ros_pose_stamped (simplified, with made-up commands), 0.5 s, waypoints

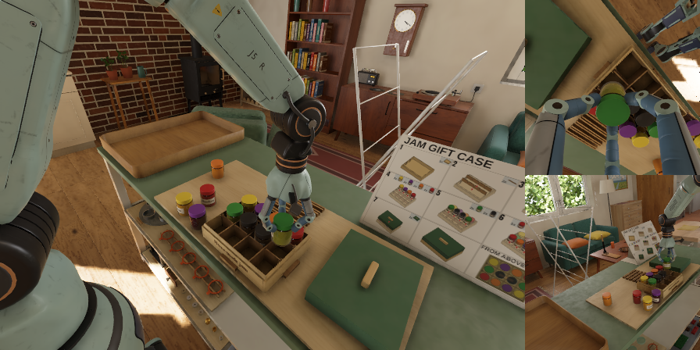R 388 -151 150, -1 0 -100, -26 97 0, 40, tips 0 -27 145, 24 14 146, -25 14 146. Base. Camera 60 -373 533, 62 56 -55, 68 -73 4
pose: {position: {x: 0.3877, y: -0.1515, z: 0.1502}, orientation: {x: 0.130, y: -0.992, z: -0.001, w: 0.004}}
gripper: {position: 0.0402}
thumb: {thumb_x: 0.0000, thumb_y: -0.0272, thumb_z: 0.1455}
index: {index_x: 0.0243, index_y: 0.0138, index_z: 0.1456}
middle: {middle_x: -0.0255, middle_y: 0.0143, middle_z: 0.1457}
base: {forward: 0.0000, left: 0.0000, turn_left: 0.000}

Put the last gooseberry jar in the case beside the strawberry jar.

pose: {position: {x: 0.3878, y: -0.1515, z: 0.0905}, orientation: {x: 0.130, y: -0.992, z: -0.002, w: 0.006}}
gripper: {position: 0.0253}
thumb: {thumb_x: 0.0000, thumb_y: -0.0091, thumb_z: 0.1375}
index: {index_x: 0.0003, index_y: 0.0018, index_z: 0.1336}
middle: {middle_x: -0.0003, middle_y: -0.0005, middle_z: 0.1327}
